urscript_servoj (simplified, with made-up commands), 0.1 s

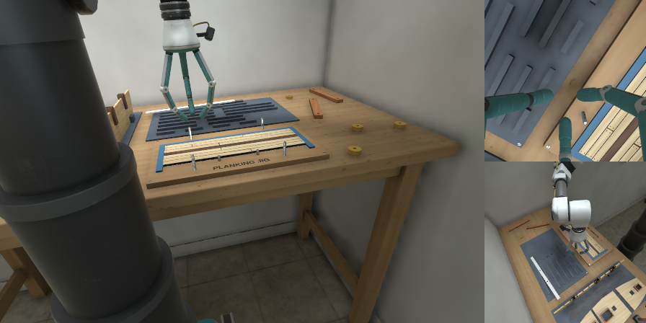R joints 36 45 -61 113 -130 91 57, 364 -134 882, 3 -1 -100, -100 -3 -3, 33, tips 0 -23 199, 20 11 200, -20 12 199. Torso joints 528. Base. Camera -242 -130 1070, 86 -17 -49, -23 -97 -6
servoj([0.6211, 0.7787, -1.0719, 1.9784, -2.2719, 1.5931, 0.9937])
rq_move(207)
set_thumb([0.000, -0.023, 0.199])
set_index([0.020, 0.011, 0.200])
set_middle([-0.020, 0.012, 0.199])
set_torso([0.528])
set_base([0.000, 0.000, 0.0000])

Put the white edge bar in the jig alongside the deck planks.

servoj([0.7164, 0.6965, -1.0461, 1.7365, -2.2173, 1.5717, 0.8198])
set_thumb([0.000, -0.023, 0.200])
set_middle([-0.020, 0.012, 0.200])
set_base([0.000, 0.000, 0.0001])
